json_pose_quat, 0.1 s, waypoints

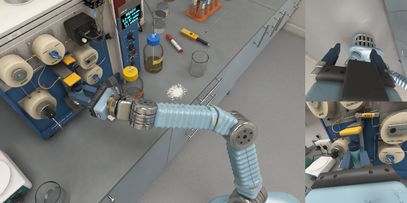R 648 -475 1080, 89 -46 -7, -46 -89 0, 25. L 424 203 954, 0 0 -100, 0 -100 0, 94. Camera 448 -49 1635, -4 -56 -83, -100 7 0
{"right": {"position": [0.648, -0.475, 1.080], "rotation": [0.159, 0.709, -0.173, 0.665], "gripper": 0.025}, "left": {"position": [0.424, 0.203, 0.954], "rotation": [0.000, -1.000, 0.000, 0.001], "gripper": 0.094}}

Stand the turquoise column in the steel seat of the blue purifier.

{"right": {"position": [0.672, -0.499, 1.078], "rotation": [0.158, 0.707, -0.180, 0.665], "gripper": 0.016}}
